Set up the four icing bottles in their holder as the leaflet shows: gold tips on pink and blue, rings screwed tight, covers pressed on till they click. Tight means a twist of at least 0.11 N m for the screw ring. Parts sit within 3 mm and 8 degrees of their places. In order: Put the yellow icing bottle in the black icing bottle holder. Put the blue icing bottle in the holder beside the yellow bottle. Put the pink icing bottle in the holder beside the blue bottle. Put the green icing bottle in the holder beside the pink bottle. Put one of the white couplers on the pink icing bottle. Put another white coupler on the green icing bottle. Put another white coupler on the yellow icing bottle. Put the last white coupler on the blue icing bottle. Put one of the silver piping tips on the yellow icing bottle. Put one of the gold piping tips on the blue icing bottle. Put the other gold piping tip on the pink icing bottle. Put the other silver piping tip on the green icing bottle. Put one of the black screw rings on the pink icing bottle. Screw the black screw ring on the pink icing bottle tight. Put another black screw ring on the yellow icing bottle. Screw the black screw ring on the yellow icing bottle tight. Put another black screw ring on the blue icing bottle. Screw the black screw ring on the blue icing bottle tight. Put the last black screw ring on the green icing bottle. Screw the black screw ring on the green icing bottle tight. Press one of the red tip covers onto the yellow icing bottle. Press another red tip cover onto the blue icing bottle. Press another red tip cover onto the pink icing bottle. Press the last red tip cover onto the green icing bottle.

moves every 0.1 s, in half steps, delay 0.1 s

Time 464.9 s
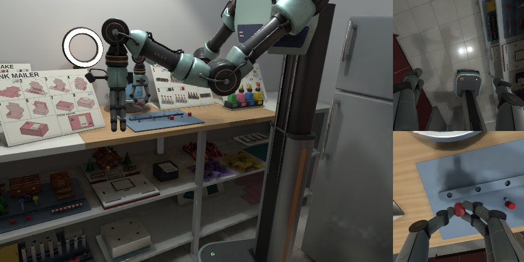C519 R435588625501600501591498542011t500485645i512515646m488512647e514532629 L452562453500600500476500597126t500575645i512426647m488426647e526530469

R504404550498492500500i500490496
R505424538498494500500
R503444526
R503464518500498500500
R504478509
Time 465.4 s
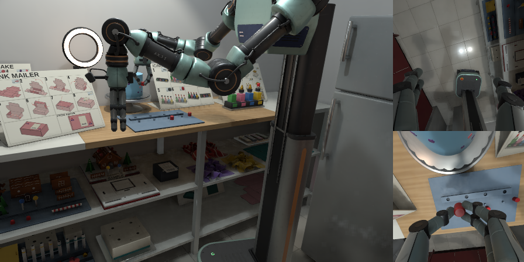C519 R436566637500600500588500547010t500485645i512514646m488511647e515519643 L452562453500600500476500597126t500575645i512426647m488426647e526530469

R503486504
hold
hold
R504498499
hold
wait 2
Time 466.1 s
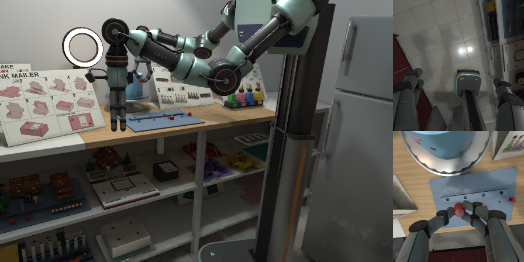C519 R436563639500600500588500548010t500485645i512514646m488511647e514517644 L452562453500600500476500597126t500575645i512426647m488426647e526530469

B499500498
B498498491
B496496480
B494494468
B492493458
B491492449
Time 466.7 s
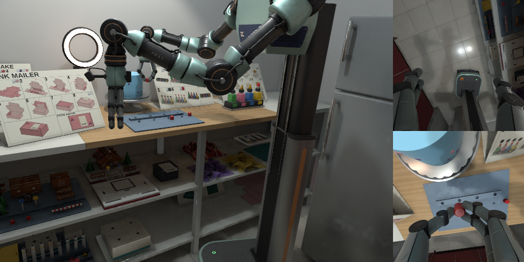C519 R442563647500600500590500543010t500485645i512514646m488511647e522517650 L449562461500600500481500598126t500575645i512426647m488426647e523530474

B489491442
B487489435
B486488429
B486488424
B485487420
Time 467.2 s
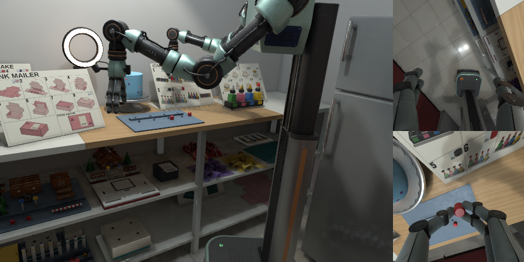C519 R476563683500600500598500522010t500485645i512514646m488511647e554517667 L441562500500600500503500600126t500575645i512426647m488426647e516530495

B484487418
B484487420
B484487421
B485487424
B486488427
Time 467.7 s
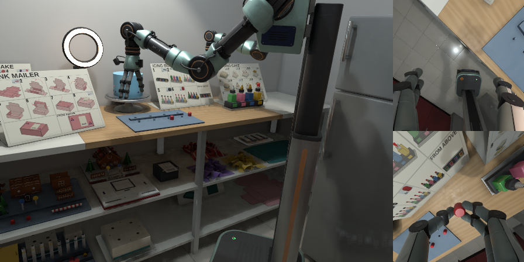C519 R531563716500600500600500492010t500485645i512514646m488511647e600517678 L443562552500600500532500595126t500575645i512426647m488426647e513530525

B488490436
B489491443
B491492451
B492493460
B494495469
